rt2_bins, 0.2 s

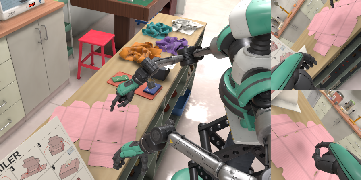R 509 -60 75, 0 1 -100, 95 31 0, 0, tips 33 78 95, 28 110 121, 5 40 64, -10 38 59, -22 37 55. L 439 282 91, -1 16 -99, -91 40 8, 70, tips 15 -4 124, 21 -89 125, 4 -90 125, -12 -90 122, -27 -92 108. Base. Camera 410 885 873, 5 -80 -59, -99 -10 5

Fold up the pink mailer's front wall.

0 103 138 118 133 130 125 255 128 128 128 128 128 128 128 128 128 128 128 128 128 128 128 143 104 122 127 128 122 70 128 128 128 128 128 128 128 128 128 128 128 128 128 128 128 128 128 128
